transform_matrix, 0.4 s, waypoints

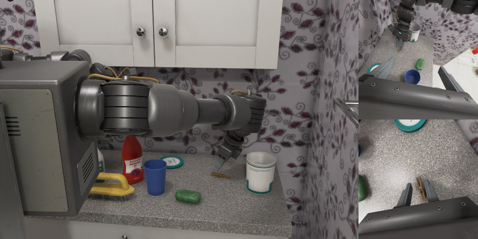R 588 -486 39, 17 37 -91, 91 -41 0, 32. L 479 -253 276, -7 -78 -62, -100 9 0, 110. Camera -600 -401 669, 94 5 -35, 4 -100 -1
right matrix: 0.377 0.911 0.168 0.588 0.832 -0.413 0.371 -0.486 0.408 0.000 -0.913 0.039; gripper: 0.032
left matrix: -0.052 -0.996 -0.069 0.479 -0.614 0.086 -0.785 -0.253 0.788 0.002 -0.616 0.276; gripper: 0.110

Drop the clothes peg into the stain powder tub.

right matrix: 0.380 0.909 0.170 0.589 0.831 -0.416 0.369 -0.486 0.406 0.001 -0.914 0.035
left matrix: -0.051 -0.996 -0.069 0.480 -0.614 0.086 -0.785 -0.253 0.788 0.002 -0.616 0.276
